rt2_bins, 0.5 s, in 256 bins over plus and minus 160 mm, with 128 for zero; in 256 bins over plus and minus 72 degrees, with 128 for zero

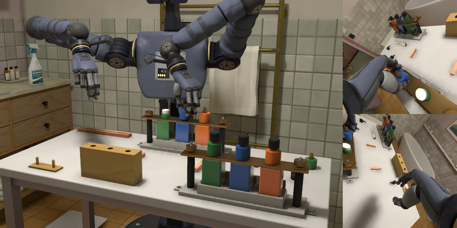R 471 -211 1043, 1 0 -100, 86 51 0, 39, tips 15 20 124, 24 73 125, 6 74 126, -10 41 66, -22 39 60. L 431 92 986, 0 0 -100, -71 -71 0, 27, tips 15 -24 124, 24 -66 125, 6 -66 125, -10 -40 61, -21 -40 55. Base. Camera 1655 211 1277, -96 -13 -24, -13 99 0

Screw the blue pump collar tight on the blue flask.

0 128 128 128 128 128 128 152 128 128 128 128 128 128 128 128 128 128 128 128 128 128 128 127 128 128 128 128 32 221 128 128 128 128 128 128 128 128 128 128 127 125 128 127 127 128 128 128
